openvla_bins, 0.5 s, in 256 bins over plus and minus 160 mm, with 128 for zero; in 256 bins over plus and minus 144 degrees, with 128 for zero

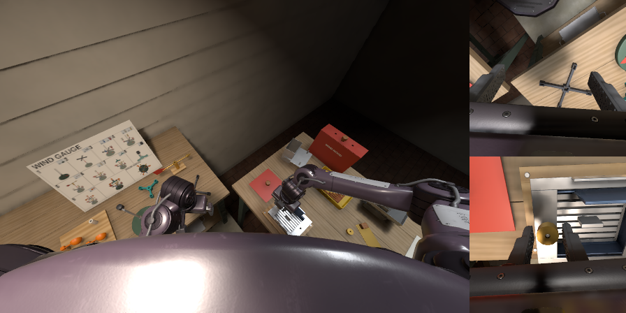R 215 232 768, 0 54 84, 67 63 -40, 37. L -146 202 593, 0 54 84, -100 -1 1, 110. Base. Camera 843, 0 -54 -84

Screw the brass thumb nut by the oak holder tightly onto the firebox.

128 128 128 128 97 80 85 128 128 128 128 128 128 255 128 128 128
